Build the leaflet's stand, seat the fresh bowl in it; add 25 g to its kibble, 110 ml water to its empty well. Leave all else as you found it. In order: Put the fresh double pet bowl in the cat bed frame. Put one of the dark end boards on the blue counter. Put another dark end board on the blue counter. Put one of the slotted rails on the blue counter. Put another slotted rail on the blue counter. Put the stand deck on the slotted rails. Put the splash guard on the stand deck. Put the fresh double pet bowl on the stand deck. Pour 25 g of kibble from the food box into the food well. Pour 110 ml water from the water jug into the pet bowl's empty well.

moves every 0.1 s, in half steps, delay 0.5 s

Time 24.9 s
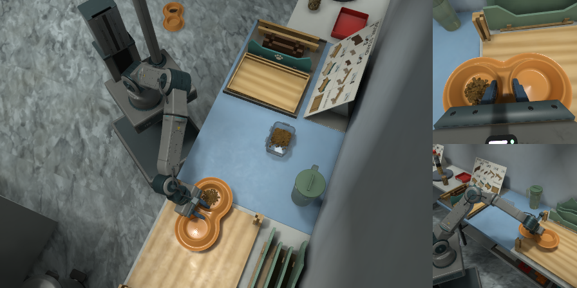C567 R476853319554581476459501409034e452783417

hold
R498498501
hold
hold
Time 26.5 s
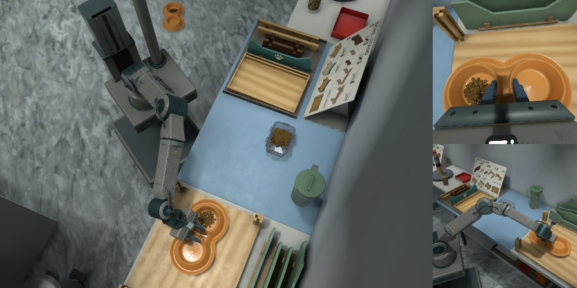C567 R474862306553581474458499409034e450793406

R500504500501500502512
hold
hold
hold
R500486500
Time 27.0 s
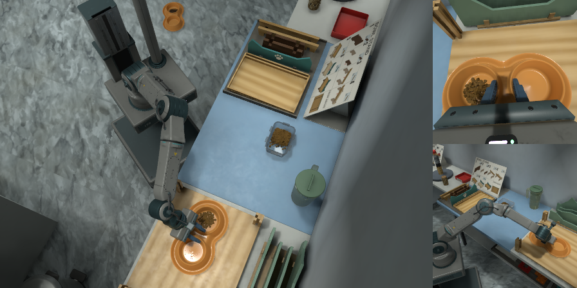C567 R474864306554580474458499409034e450794406

R500464500
R501440502
R502424508e498476517
R502436508499500498500e503482517
R503464505e512500509
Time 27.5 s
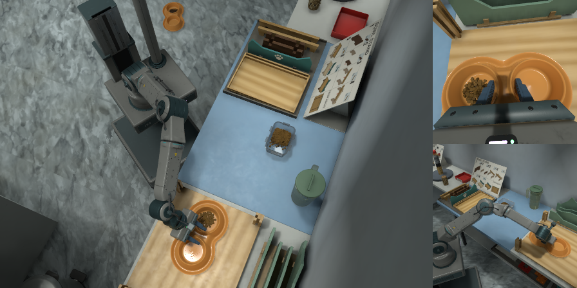C567 R474864306553581475458499409046e450794406

Re517514502
R503496505500498500477
R512476530498498497500
R523454556496500493500
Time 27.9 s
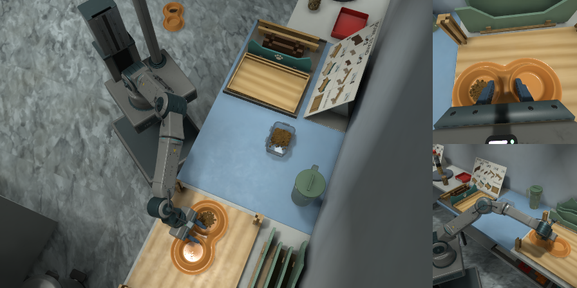C567 R474852307553581475458499409046e450790409

R534450584494500490500
R540458599496500489500
R542470605497500490500
R544476609497500490500e503438602
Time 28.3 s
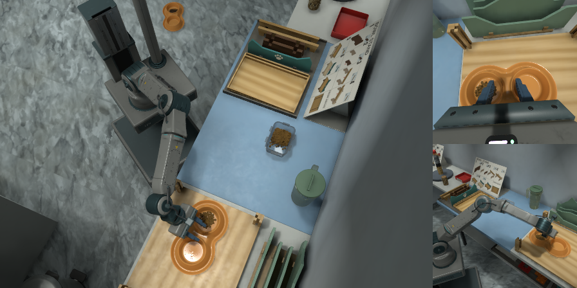C567 R475848309555580474459499409046e452790411

R542484610498498492500e496444601
R542486610498498492500e488446599
R542488610499500494500
R545490610499500494500
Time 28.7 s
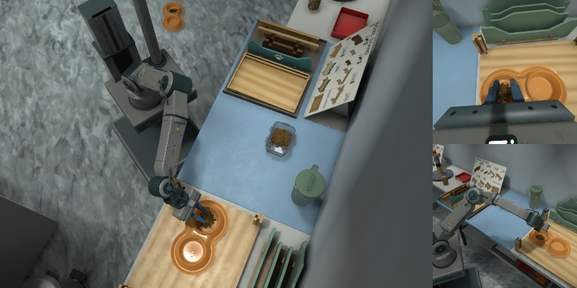C567 R481840325560575472458499409023e455775429

R543492611497500495500
R543494611497498495500
R543494611e441462575
R544496609500500496500e435466564
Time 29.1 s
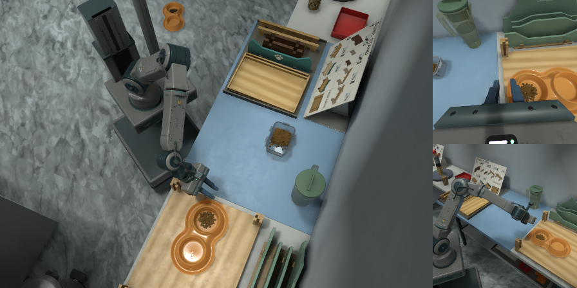C567 R490837347564570470459499409023e452764449

R544496609500500496500e427468553
R542498610500500496500
R543498611
R543500611499500498500
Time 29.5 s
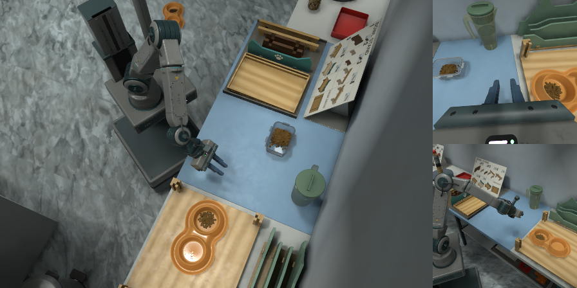C567 R498835369567567469459498409023e442755466

R543498611
R539500604499498498500
R531500579
R520500551
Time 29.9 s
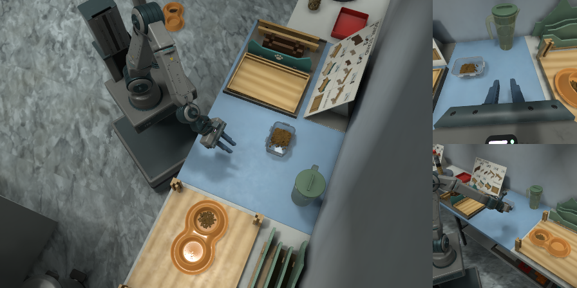C567 R507834391569565468459499409023e426749474

R514502536
R514502536e502500512
R514502536e507502524
R516500544e511502535
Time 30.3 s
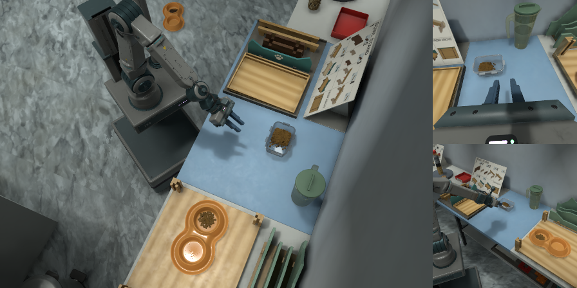C567 R515834413569564468459499409023e412747470

R524498567e515502554
R535498593
R542500610
R544502613
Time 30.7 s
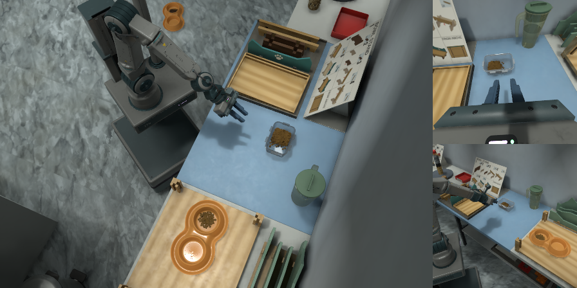C567 R518834420569565468459499409023e412747472

R543502611503500501500e516510553
R543504611e517512546
R541504612501500502500e517512538
R540504611501500502500e521512536
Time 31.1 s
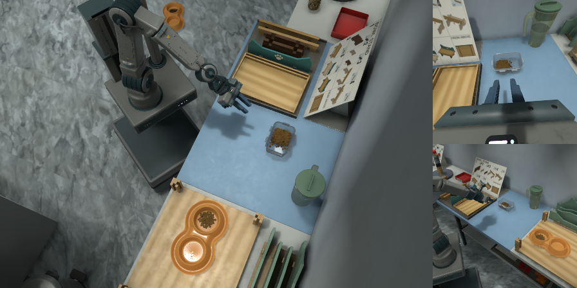C567 R524834437569564468459499409023e416748484

R541504612502498503500e525514536
R540504611503498505500
R540506611
R542506610503500505500
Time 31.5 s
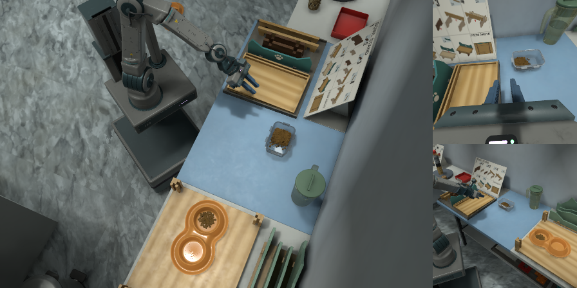C567 R531835457569565468459499409023e419750494

R541508612503500505500
R543510611504500507500e544524528
R541512612504498507500e546528529
R540514611504500507500
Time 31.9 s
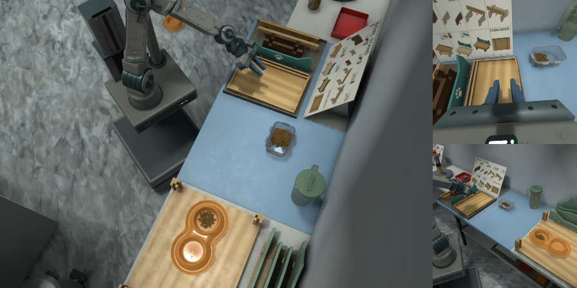C567 R540836482567568470459499409023e424753501

R538518607505500509500
R535524602503500510500
R527532576505498509500
R517536550504498507500
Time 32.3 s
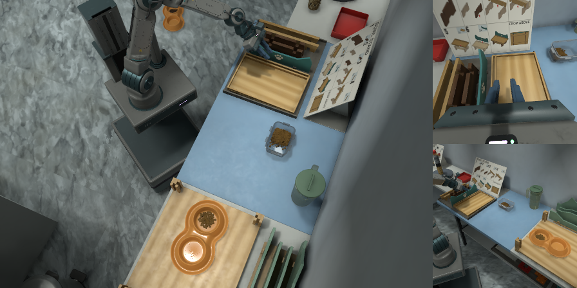C567 R548838502564571471459499409023e433758508

R507524524
hold
hold
hold
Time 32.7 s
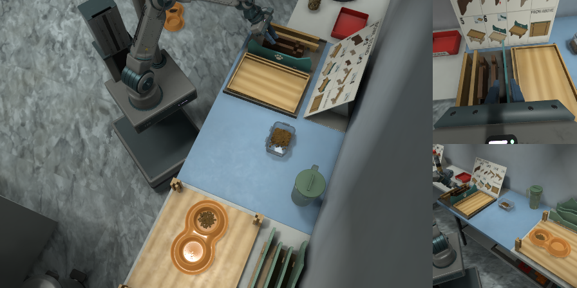C567 R555842523560575472459499409023e443766515

hold
R511514491
R523528484
R531540482502498499500
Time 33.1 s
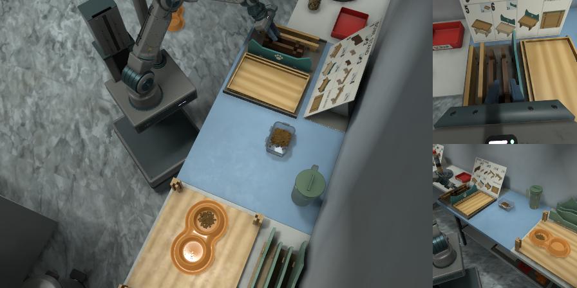C567 R556846527558577474460499409023e445768517

R529538486
R526536485
R527536487
R524536489
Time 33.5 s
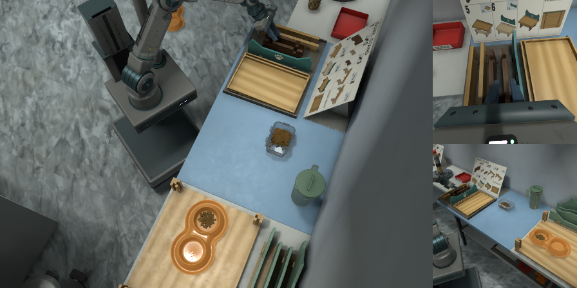C567 R558848526558577474460499408023e447770517

R520530491
R513518495
hold
hold
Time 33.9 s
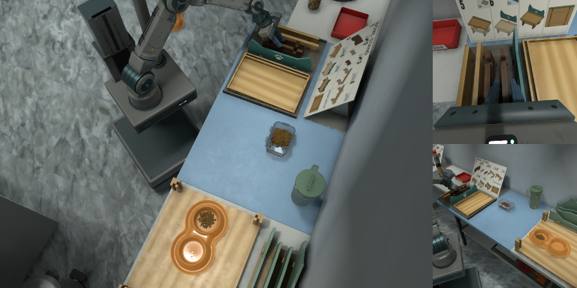C567 R564856523559577475460500408023e453774517

R499500498499500498477
R499500498
R499500498500500500500
hold
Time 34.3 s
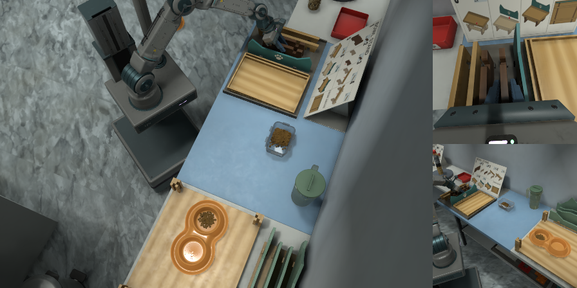C567 R567861522559577475461500408023e456777518

hold
hold
hold
Re507494484
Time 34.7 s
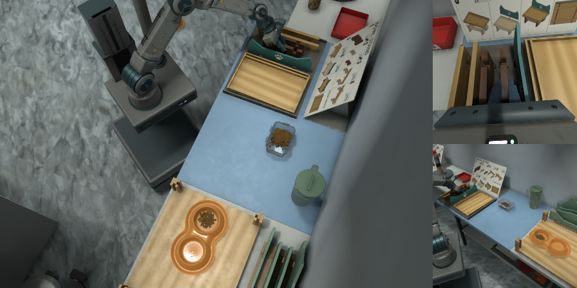C567 R567861522559577475461500408013e456777518

Re516490468
R500502500e519490457
Re521492456
Re521494456
Re523494455
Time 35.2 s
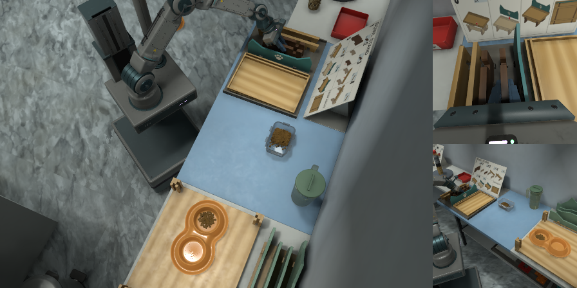C567 R567861522559577475461500408013e456776517

Re523498452
Re523500452
Re523502452
Re525504451
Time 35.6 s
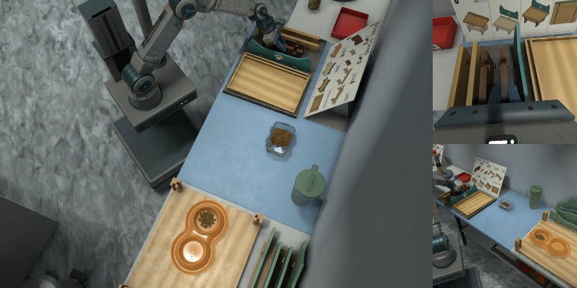C567 R567861522559577475461500408013e460774508

R500504500e527508450
Re529512449
Re529516449
Re530518448
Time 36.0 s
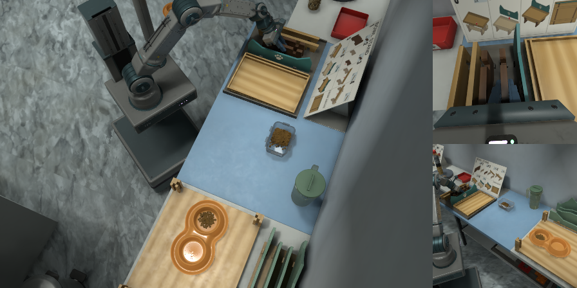C567 R567860522559577475460500408013e464774499

Re530522448
Re532526447
R500506500e534534446
R500504500e535538448
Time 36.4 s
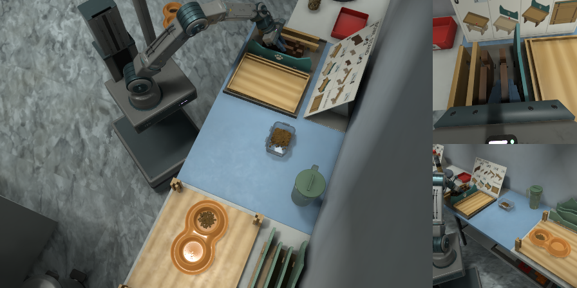C567 R567860522559577475460500408013e469776489

R502488499
R502464499
R501436497
R497420495
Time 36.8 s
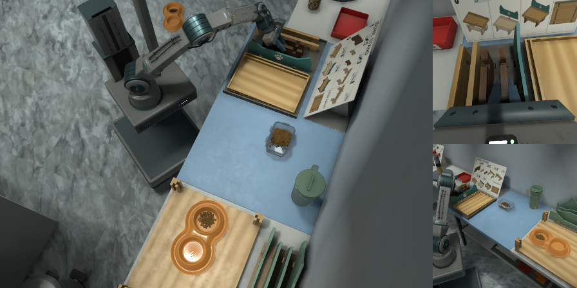C567 R567860522559576475460500408013e475780479

R497414483498500497500
R497414470497500495500
R493418447495500491500
R487424425496500489500
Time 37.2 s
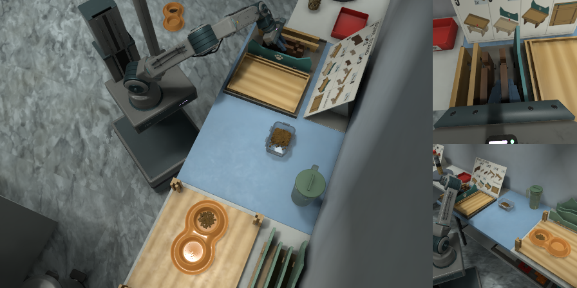C567 R567856522559577475461501408013e476781475

R479436406496502489500e436446449
R472450394496502489500e428448447
R467466390495500491500
R462476388495500491500
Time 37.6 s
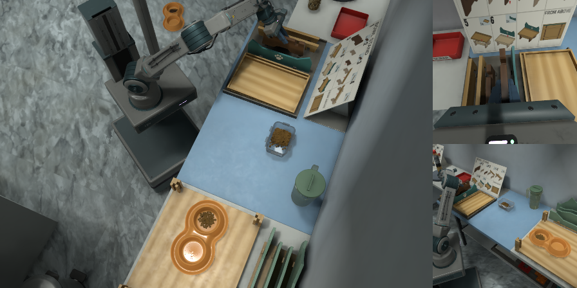C567 R567839517561575474461500408013e469773471

R457484389496500493500
R454492388496502493500
R453496389497502495500
R449498391497500495500
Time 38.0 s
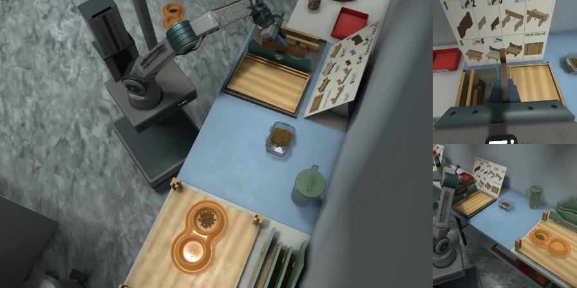C567 R563828499567569472460501408013e454763462

R447502392498500497500
R446504393
R447506395
R444508394499500498500
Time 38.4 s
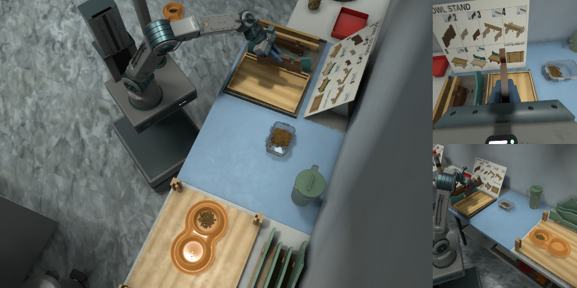C567 R553825474571564470460500408013e437754458

R441510396
R439512397
R440512398501502502500
R438514399
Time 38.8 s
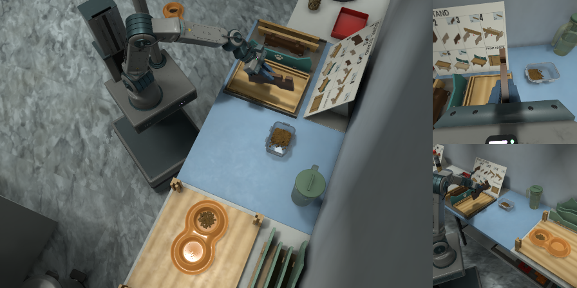C567 R543826452572562469460500408013e423749461

R450510420
R467508450
R481506471499500503500e493500488
R484506477e491500480
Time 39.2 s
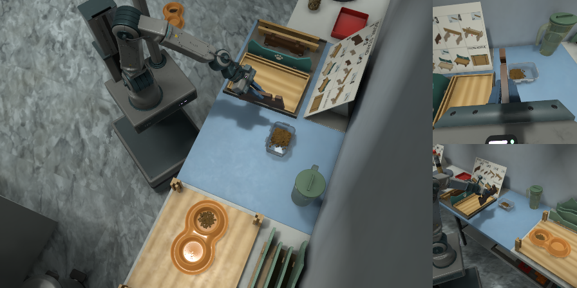C567 R533828434572562469461500408013e414747466

R481504471e488500475
R481504471501500502500e486502476
R483502475e487502477
R484504477e487502477
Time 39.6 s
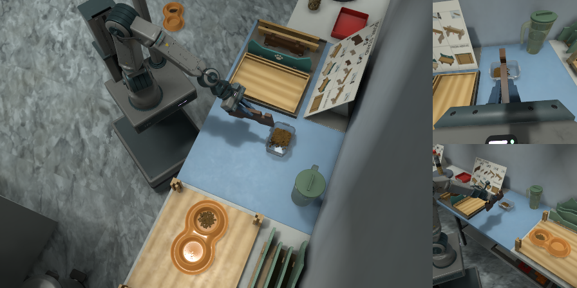C567 R524830420572562469460501408013e412747466

R470508460501500502500e473504458
R450514432502500503500e451512427
R433518407503500505500e429524400
R427522404503500505500e418536388
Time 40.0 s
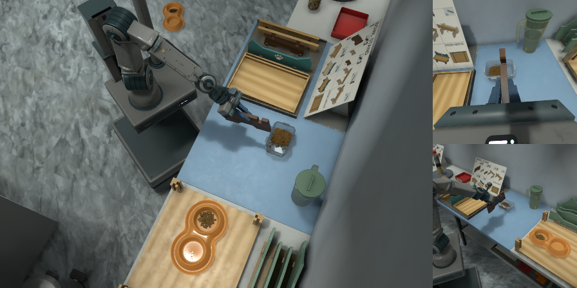C567 R521831415571563469460500408013e410747461

R428524410504500507500e412546389
R426526411505500509500e411556396
R424530412506500510500e412564405
R422534416504500511500e412572414
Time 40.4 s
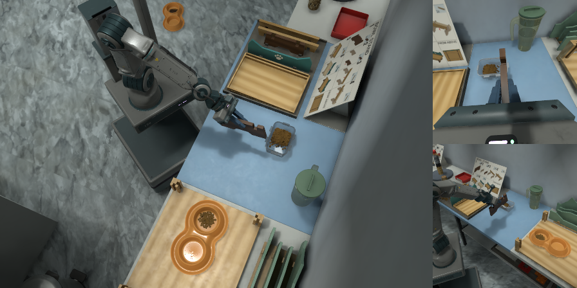C567 R513833405570565470460500408013e401749448

R423542422504500511500e417580419
R425552430504500511500e429578432
R441556449506500510500e452562449
R463552471e472546463
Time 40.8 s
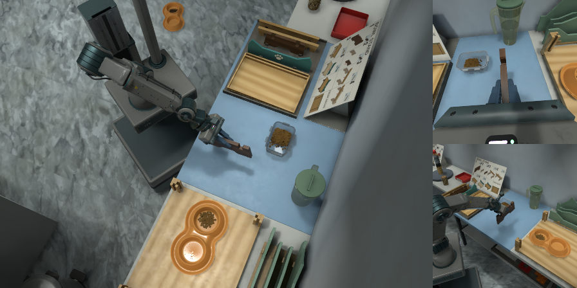C567 R499838387566569472460501408013e383760427

R484538488500500504500e489528476
Re499514489
R500504500
hold
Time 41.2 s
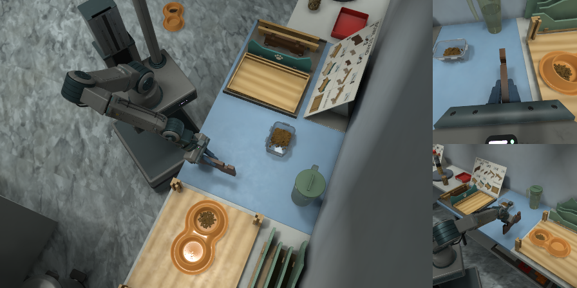C567 R484847371561575474460501408013e368775413

hold
R496512498501502497500
R494526494500504496500
R494538494
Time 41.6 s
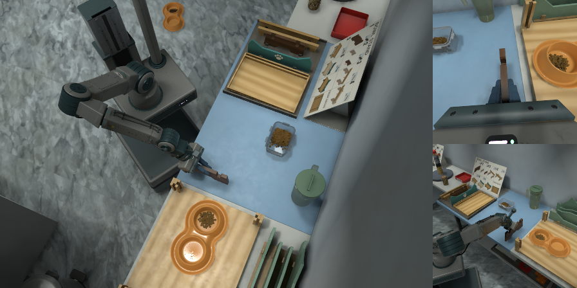C567 R481853369559577475461500408013e367779410

R499536498
R500530500
R500522500
R498512501
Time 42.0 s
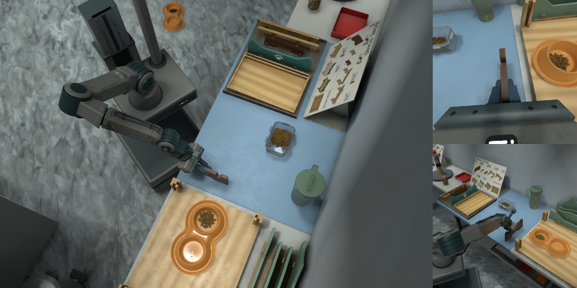C567 R480856368560576474459501409013e367779410

hold
hold
R498506501502500499515
hold
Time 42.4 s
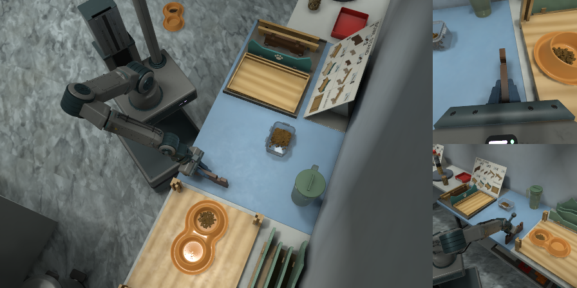C567 R480862368560576474459501409013e370778409

hold
hold
R500496500
R500476500
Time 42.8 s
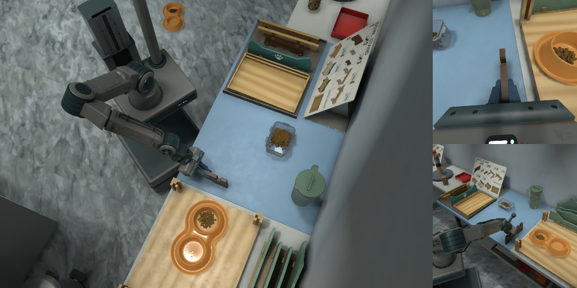C567 R480862368560576474459501409027e370778409

R500454500
R502436503501500502500
R508432514502500503500
R519440542503500510500
R531454567505500513500
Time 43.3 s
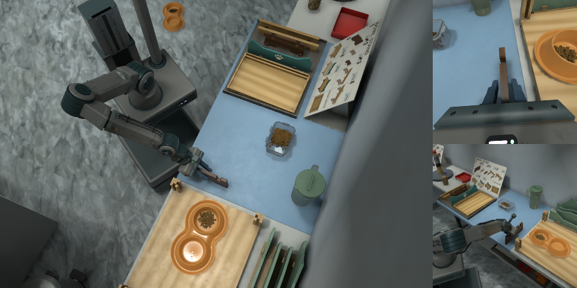C567 R480862368560576474459501409028e369779410

R542470589506500515500
R547482598506500515500
R548490604506500515500
R551492605507498512500
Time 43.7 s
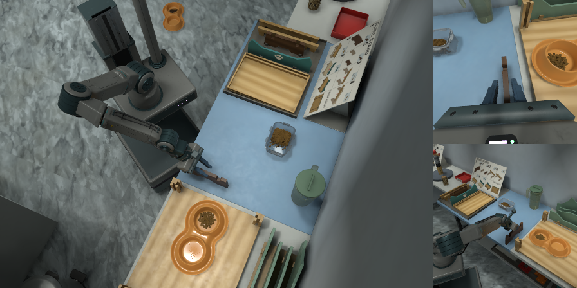C567 R481850370559577475459501409028e367776413

R550494603506498510500
R547498602505500509500
R548500604505500509500
R550500603504500507500
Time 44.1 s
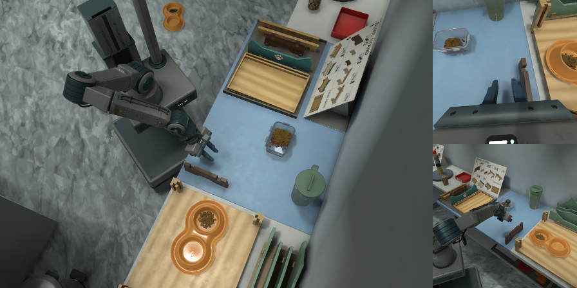C567 R490844390550584478459501409028e379767419

R551498602503500505500
R550500603501500506500
R550500603503500505500
R550502603
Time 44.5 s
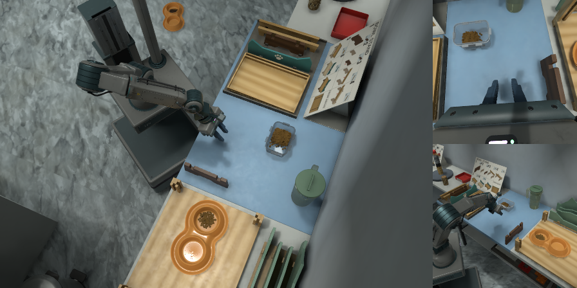C567 R500844411544588481459501409028e392760425

R551502602502498503500
R550502603
R551502602
R551502602
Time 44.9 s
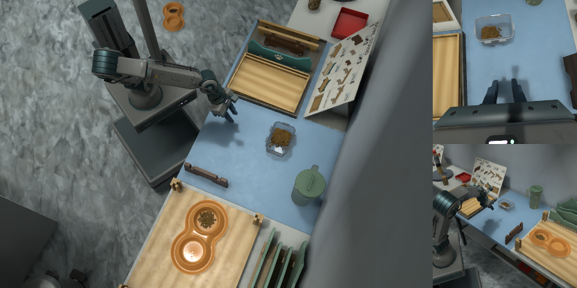C567 R508844429540590482459500409028e406755433

R552502604
R552502604
R551502605
R551502602501500497500
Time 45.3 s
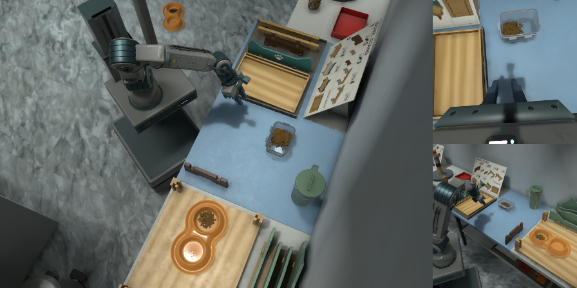C567 R519844452538591483459501409028e420754440

R551504602500500496500
R551502602
R552502604497500495500
R554502603496500493500
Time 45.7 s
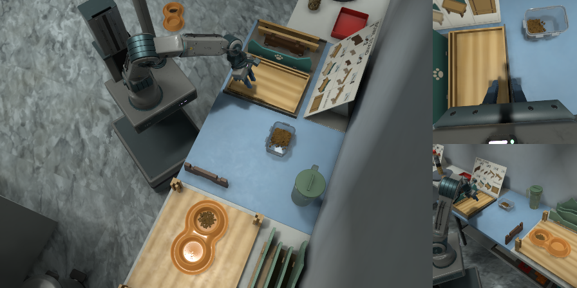C567 R528845470538591483459501409028e435757445

R552502604496498493500
R551502602498498492500
R553500601497500490500e563542563
R553500601496500489500e560546569
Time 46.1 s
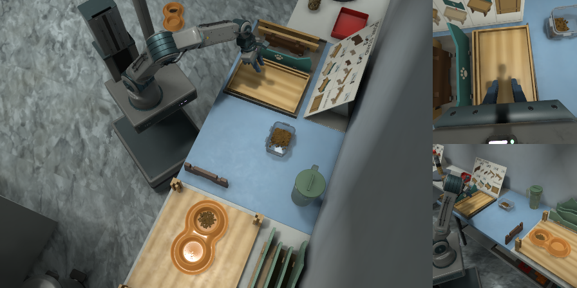C567 R539845491540590483459501409028e451762452

R552500599495500487500e552546574
R548498592494500485500
R540496574494500485500
R529496555496500489500
